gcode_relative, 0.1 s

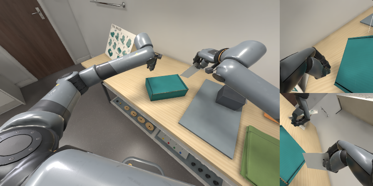R 642 -187 1022, 41 -7 -91, 81 48 33, 0, tips 17 42 122, 24 58 124, 6 53 125, -13 52 121. L 668 70 946, 1 0 -100, -97 25 -1, 0, tips 17 -41 123, 24 -52 125, 6 -50 124, -13 -52 121. Base. Camera 126 19 1317, 63 16 -76, 24 -97 0

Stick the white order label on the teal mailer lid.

T1 G91 G1 X-3.1 Y13.4 Z-4.5 A-1.0 B-3.8 C-0.7 S0.0
